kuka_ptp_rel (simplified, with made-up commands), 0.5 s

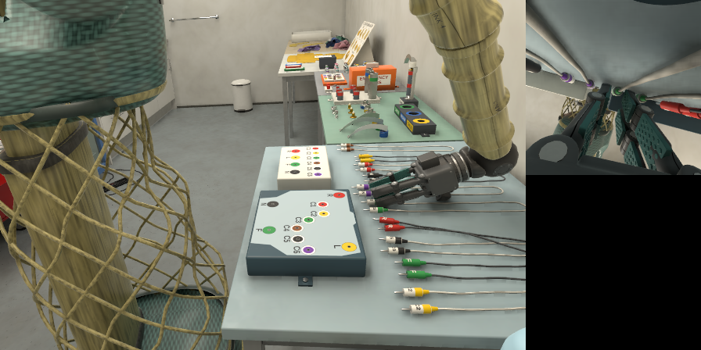R joints 84 23 33 62 -21 -98 23, 625 -248 30, -91 22 -36, -24 -97 0, 19. Torso joints 822. Base. Camera 290 -896 424, 10 90 -43, 99 -15 -7

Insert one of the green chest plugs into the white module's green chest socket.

PTP_REL {A1 0.98, A2 0.31, A3 -0.20, A4 1.16, A5 0.08, A6 0.21, A7 0.36}
GRIP(0.0)
